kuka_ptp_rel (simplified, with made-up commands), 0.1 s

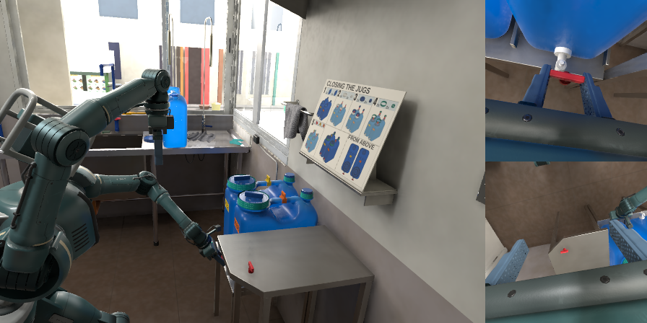R joints 162 2 -127 61 -16 108 -133, 352 -24 1197, 0 0 -100, 0 100 0, 110. L joints 75 39 -112 80 -144 38 78, 617 242 607, 63 0 -77, -1 -100 0, 41. Torso joints 224. Base. Camera 344 -929 1482, 27 91 -32, 96 -26 6

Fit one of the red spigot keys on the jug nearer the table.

R: PTP_REL {A1 -0.05, A2 -0.02, A3 -0.01, A4 -0.06, A5 -0.01, A6 0.02, A7 -0.02}
L: PTP_REL {A1 -0.25, A2 -0.89, A3 -0.06, A4 -2.41, A5 1.22, A6 -1.31, A7 -1.28}
L: GRIP(29.8)
